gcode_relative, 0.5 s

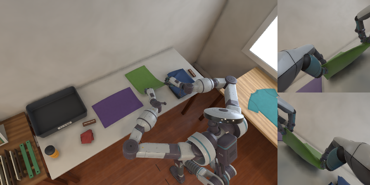R 774 -90 109, 58 15 -80, 77 21 60, 0, tips 19 44 154, 30 62 155, 5 63 155. L 775 146 113, 59 -12 -80, -78 17 -60, 0, tips 25 -47 154, 33 -67 156, 5 -58 153. Base. Camera 115 837 1546, 41 -36 -84, -56 -83 8

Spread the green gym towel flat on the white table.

T1 G91 G1 X-39.3 Y-0.1 Z-36.1 A0.0 B0.3 C0.0 S0.0
T2 G91 G1 X-38.8 Y0.1 Z-36.6 A0.4 B0.4 C0.0 S0.0
